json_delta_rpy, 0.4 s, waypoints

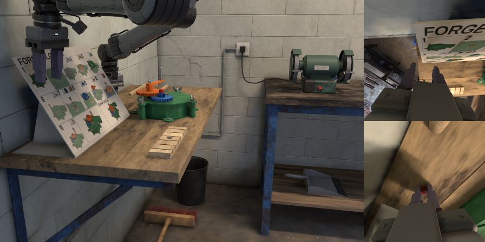R 481 -229 866, 0 -1 -100, -44 -90 0, 18. L 261 243 1070, 13 1 -99, 9 -100 0, 44. Base. Camera -485 842 1217, 49 -82 -29, -86 -51 0

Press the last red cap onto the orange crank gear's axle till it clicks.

{"right": {"position": {"x": -48.9, "y": -4.3, "z": 124.0}, "grip": 0.00}}
